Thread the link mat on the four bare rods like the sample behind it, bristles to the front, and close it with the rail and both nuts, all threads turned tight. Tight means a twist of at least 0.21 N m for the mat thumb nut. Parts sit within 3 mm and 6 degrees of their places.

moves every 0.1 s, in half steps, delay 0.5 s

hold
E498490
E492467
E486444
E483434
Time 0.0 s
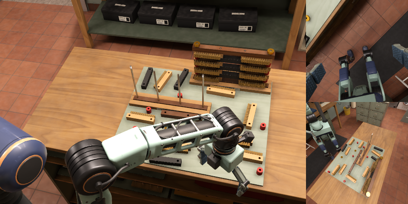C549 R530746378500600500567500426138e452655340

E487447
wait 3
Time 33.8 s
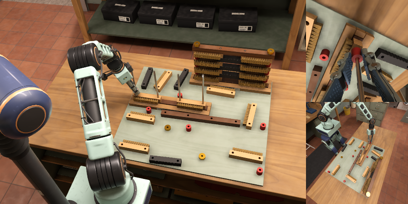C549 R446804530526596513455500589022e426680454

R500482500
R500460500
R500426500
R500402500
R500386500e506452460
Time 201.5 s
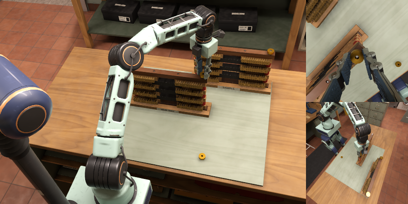C549 R527760508499600500554500416027e458681453

R497498500496616499500
R497498500497616500500e490522513
R497498500500616500500
R496498501499610499500
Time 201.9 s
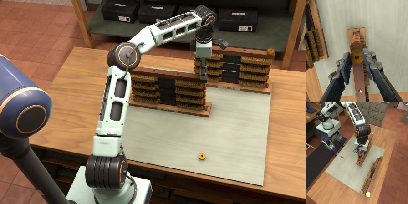C549 R527760508499600500459500409027e456685456

R496498501499588499500
R499498501500562500500
R499498501500542500500
R499498501500530500500e496508504
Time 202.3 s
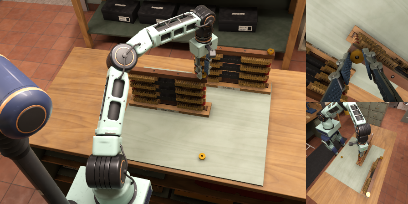C549 R527760508499600500408499462027e453689459

R499498501500516500500
R497498500500506500500
hold
hold
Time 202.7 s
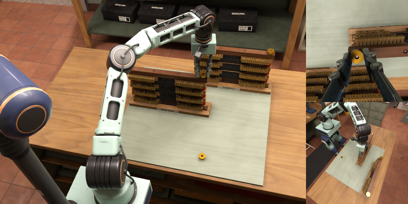C549 R527760508499600499401500513027e453690460

R499500501500472500511
R499500499499440501500
R500500497499414501500
R504500499501398501500e507486490
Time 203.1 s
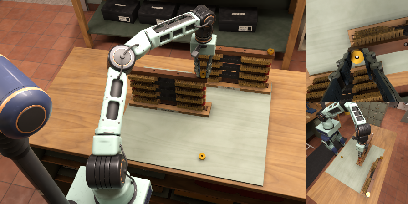C549 R527761508499600499402500521027e452691460

R503500500501390501500
R500500500501390501500
R500500500501390501500e506484489
R501500499501388499500
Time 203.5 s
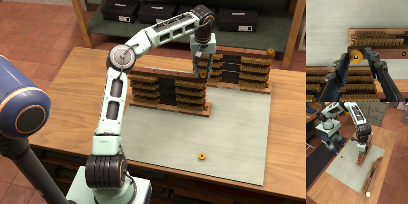C549 R527760508499600499404499472038e453689459

R500500500500390500500
R500500500500390500500
R501500499501388501500e509486489
R500500500501388501500
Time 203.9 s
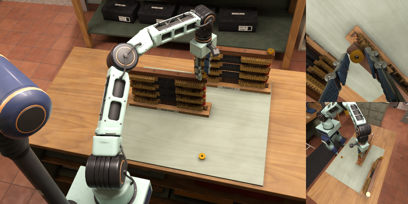C549 R527761508499600499447499415038e455686457

R500500500500390500500
R500498500500390500500
R500498500501390501500
R500500500501390501500e513488487
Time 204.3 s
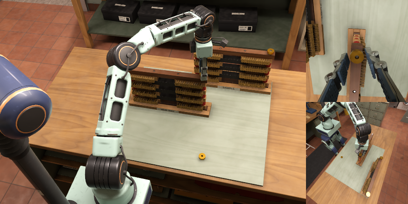C549 R527761508500600500527500404038e457682454

R500500500500390500500
R499500501500390500500
R500500500500390500500
R500500500501390501500e514492489
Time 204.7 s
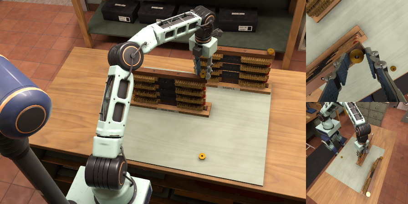C549 R527760508500600500590500456038e460679451

R500500500501388501500
R500500500500388500500
R501500499500390500500
R500498500500390500500
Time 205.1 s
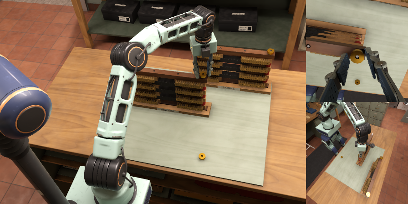C549 R527760508500600500593500536038e464676448

R500498500501388501500e513494490
R500500500501392501500
R499502501500408500500
R500500500500430500500
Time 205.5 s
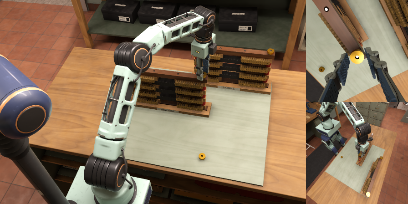C549 R527760508499600500536501593038e467675445

R500500500500460500500
hold
hold
hold
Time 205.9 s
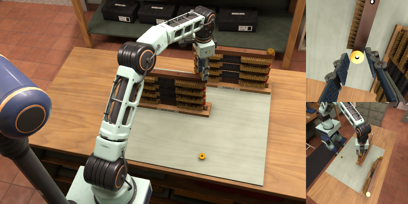C549 R527760508499600499460500591038e470674443

R500498500500528500480
R499498501500560500500
R499500501500588500500
R500502500500606500500
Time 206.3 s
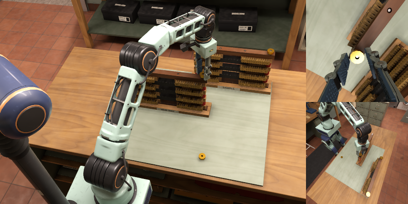C549 R527760508499600499444500583038e471673442

R500502500499616499500e477508517
R500502500499616499500
R500502500499616499500
R500502500499616499500
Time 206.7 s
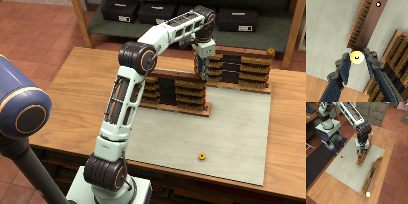C549 R527760508499600500480500598029e470674443

R500502500499616499500e481514518
R500500500500614500500
R500500500500616500500
R500500500497616500500
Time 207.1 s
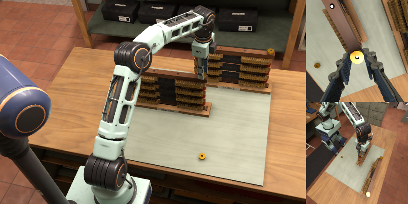C549 R527760508499600500562500578028e466675446

R499500499497616500500e483518520
R499500499500616500500
R497500500499616499500
R499500501499616499500
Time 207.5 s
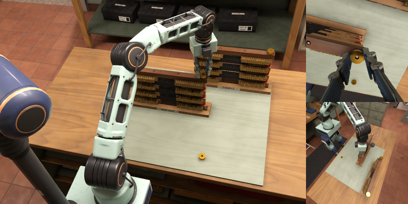C549 R527760508499600500600501503028e462677449

R499500501499616499500e484518515
R497500500500616500500
R497500500500614500500
R496500501499616501500
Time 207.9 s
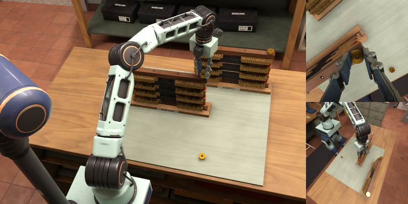C549 R527760508499600500558500418028e459680453

R496500501499616501500e488522517
R496500501497616500500
R496500501497616500500
R497500503500612500500
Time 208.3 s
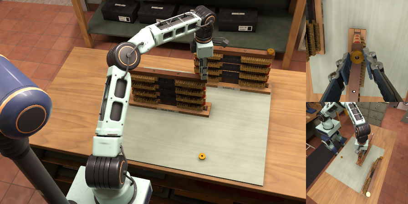C549 R527760508500600500486500401028e456684455

R497500503500598500500e493518510
R497500503500584500500
R499500501500564500500
R497500500500548500500
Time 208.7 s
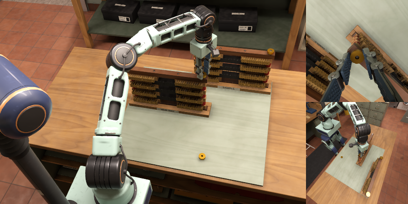C549 R527760508500600500415500448028e454688458

R499500501500528500500
hold
hold
hold
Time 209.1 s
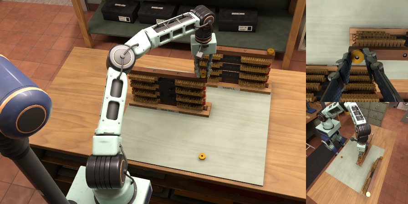C549 R527761508500600500400500509028e453691460

R499500501500472500510
R500500500500440500500
R500500500501414501500e506492494
R501500499500398500500
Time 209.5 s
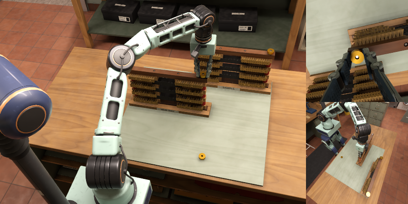C549 R527761508500600500402500521028e452691460

R501500499500392500500
R500500500500390500500
R501498499500390500500e507484490
R500500500500390500500
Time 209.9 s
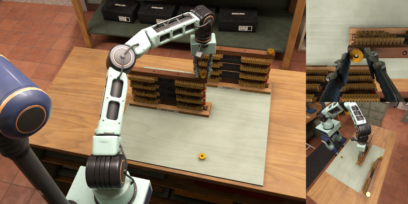C549 R527760508499600500402499483039e453690459

R500500500501388501500
R500500500501390501500
R501500499500388500500e509486489
R500500500500388500500
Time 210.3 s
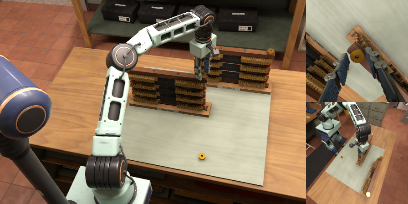C549 R527760508500600500446500416039e455686457

R500500500500390500500
R500500500500390500500
R500500500501388501500e511490489
R500500500501388501500
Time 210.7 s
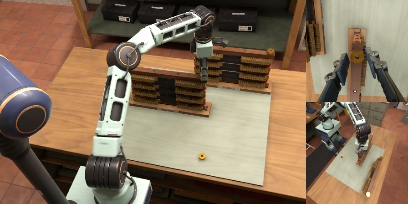C549 R527761508500600500527500404039e457682454

R500500500500390500500
R500500500500390500500
R500500500500390500500
R500500500500388500500e514490489
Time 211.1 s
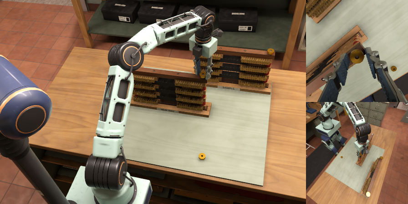C549 R527760508500600500590500455039e460679451

R500498500500390500500
R500500500500390500500
R501500499501390501500
R500500500501390501500e514494489
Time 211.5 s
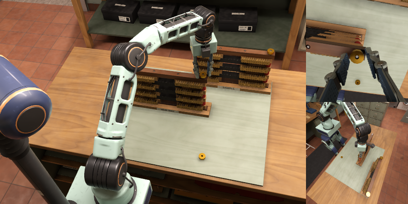C549 R527761508499600500593501536039e464677448

R500500500500388500500
R500500500500392500500
R500500500501410501500
R500500500501430501500
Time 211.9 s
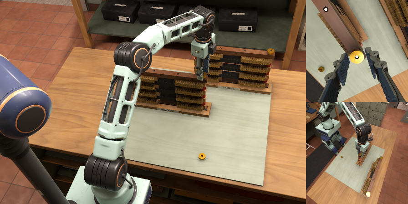C549 R527761508499600500536500593039e467675445

R500500500500460500500
hold
hold
R500500500500528500480
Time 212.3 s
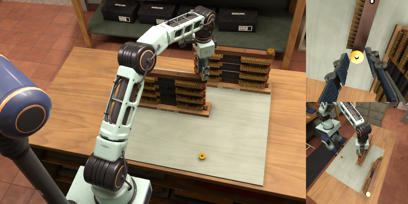C549 R527760508499600500460500592039e471674443

R500500500500560500500
R500502500500588500500e479504512
R500502500499608499500
R499502501499616499500
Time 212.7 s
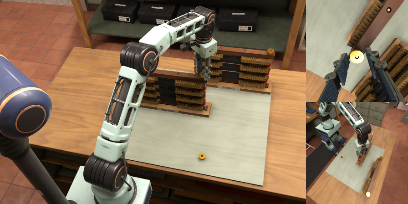C549 R527760508499600500444500583039e472673442

R499500501499616499500
R499500499499614499500
R499500501499614499500e480512517
R499500501500614500500
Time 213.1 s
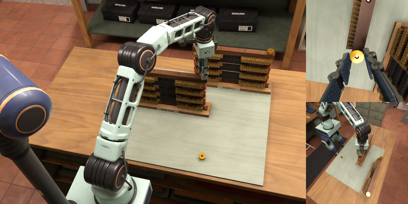C549 R527760508499600500502500600029e468674445

R499500501500616500500
R500500500500616500500
R500500500500616500500e483514517
R499500501500616500500
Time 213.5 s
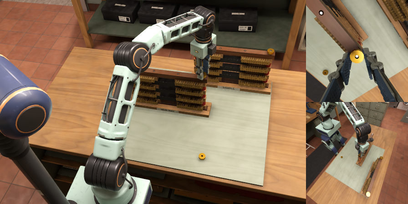C549 R527761508500600500584500554029e464676447

R499500501500616500500
R500500500500616500500
R500500500500616500500e486518517
R500500500499616501500
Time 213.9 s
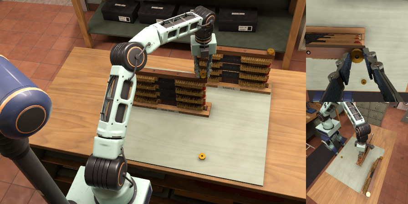C549 R527761508500600500595500470029e461678450

R500500500500616500500
R500500500500616500500
R500500500499616499500e487520515
R500500500497616500500
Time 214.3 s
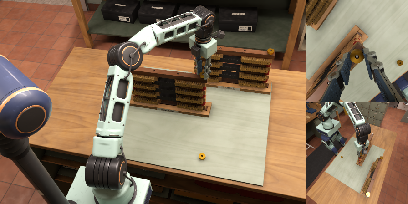C549 R527761508500600500548500412029e458681453

R500500500499616499500
R500500500499616499500e490520513
R500500500499614501500
R500500500499598501500
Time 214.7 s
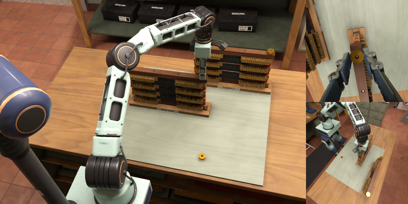C549 R527761508499600500464500407029e455685456

R500500500500580500500
R499500499500566500500e493514510
R500500500500548500500
R499500501499526501500
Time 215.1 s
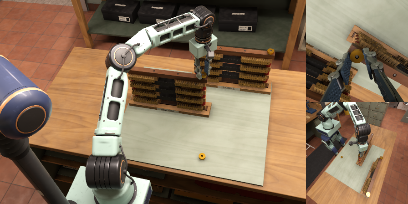C549 R527761508500600500405500467029e453689459

hold
hold
R500500500500500500500
hold
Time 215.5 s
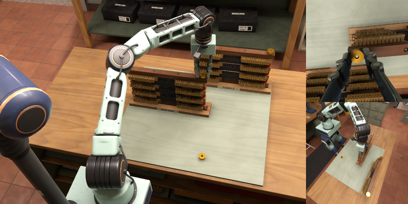C549 R527761508500600500401500517029e452691460

R500500500500484500510
R500500500500458500509
R500500500500430500500
R501500499500408500500
R501500499500394500500e507488493
R501500499500390500500
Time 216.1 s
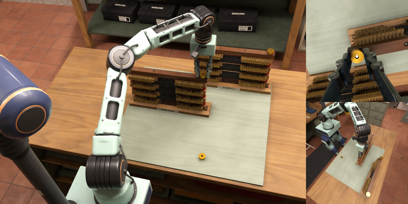C549 R527761508500600500402500519029e452691460

R499500501500388500500
R500498500500390500500
R500500500501388501500e510486490
R501500499501388501500
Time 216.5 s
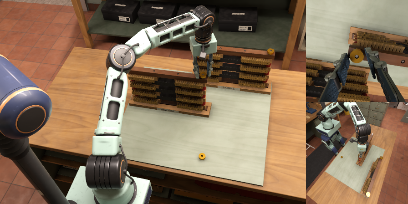C549 R527761508500600500407500463038e454688459

R500500500500390500500
R500498500500390500500
R500500500500390500500e511488489
R500500500500390500500
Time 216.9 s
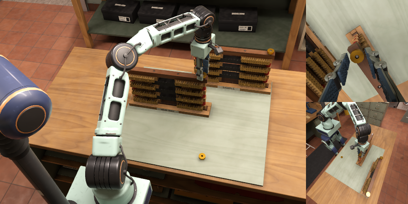C549 R527761508500600500475500403038e455685456

R500502500500388500500
R500500500500390500500
R500500500501388501500e511488489
R500500500501390501500
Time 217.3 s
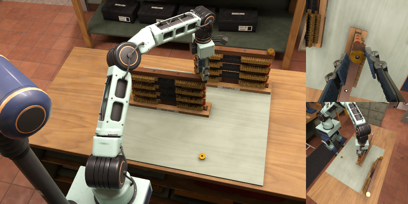C549 R527761508500600500546500411038e458681453

R500500500500390500500
R501500499500390500500
R500500500500388500500
R500500500500388500500e513492487
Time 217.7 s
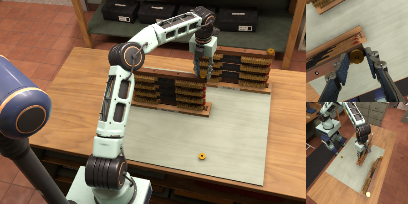C549 R527761508500600500597500475038e461678450

R499500499500390500500
R499500501500390500500
R500500500501390501500
R500500500501388501500e514494489
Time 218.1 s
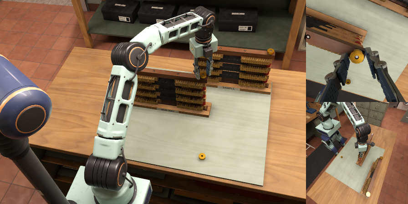C549 R527761508499600500583500555038e465676447

R500500500500400500500
R500500500500418500500
R500500500500446500500
R501500499500476500500
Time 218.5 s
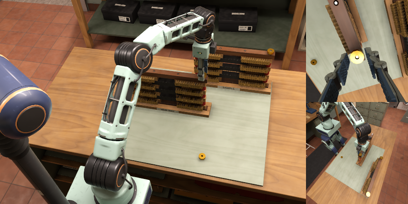C549 R527761508500600500515500599038e469674444

hold
hold
R499500501500530500480
R499498501500560500500
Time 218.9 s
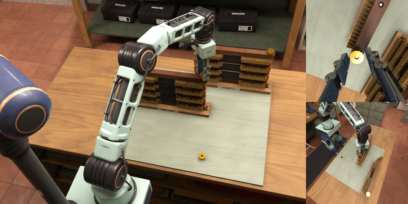C549 R527761508500600500449500586038e471673443

R499500501500586500500
R501500499500606500500
R500500500500614500500e477508517
R500500500499614499500
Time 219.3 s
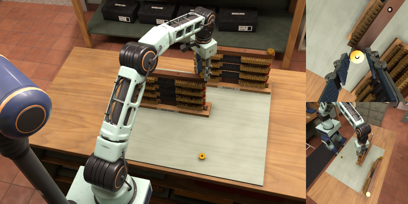C549 R527761508500600500446500584038e471674443

R499500501499616499500
R500500500500616500500
R500500500500616500500
R499500501499614499500e480514517
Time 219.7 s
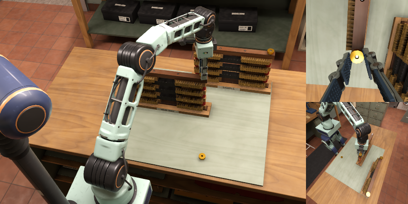C549 R527761508499600500512500599027e467675445

R499500501499616499500
R499500501500616500500
R500500500500616500500
R500500500500616500500e483516517
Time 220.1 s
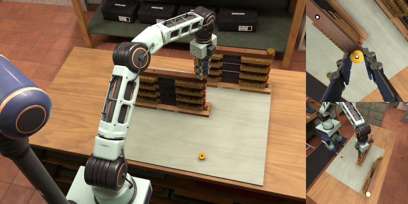C549 R527761508499600500584500554027e464676448

R499500501500616500500
R499500501499616501500
R500500500499616501500
R500500500500616500500e486518517
